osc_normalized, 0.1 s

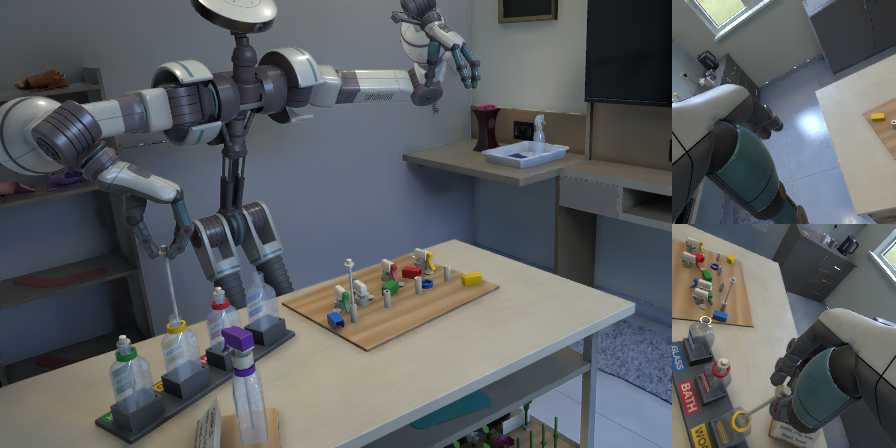R 642 -603 302, 0 0 -100, 65 76 0, 13, tips 21 39 153, 34 72 155, 9 72 155. L 544 365 468, 0 0 -100, -100 0 0, 119, tips 21 14 152, 30 -130 154, 6 -130 154. Base. Camera 1637 -1059 656, -72 63 -31, 68 73 -9

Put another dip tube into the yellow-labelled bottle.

[0.000, 0.000, -0.016, 0.000, 0.000, 0.000, 0.99, 0.000, 0.000, 0.000, 0.000, 0.000, 0.000, 0.000, 0.000, 0.000, 0.000, 0.000, 0.000, 0.000, 0.000, 0.000, -1.00, 0.000, 0.000, 0.000, 0.000, 0.000, 0.000, 0.000, 0.000, 0.000, 0.000, 0.000, 0.000]
